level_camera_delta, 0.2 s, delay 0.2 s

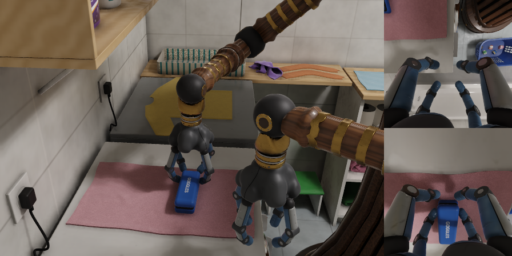R -4 688 965, 0 100 0, 63 0 -78, 62, tips 0 -39 176, 34 0 174, 7 42 176, -43 -7 176. L 154 606 640, 0 100 0, 78 0 63, 65, tips 0 42 179, 42 0 179, 0 -42 179, -42 0 179. Camera 723, 0 48 88, 100 0 0

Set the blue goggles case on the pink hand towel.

R500500500500500500482t500503498i496500499m493487495r513504496 L500500500500500500499t500500500i499500500m500501500r500500500
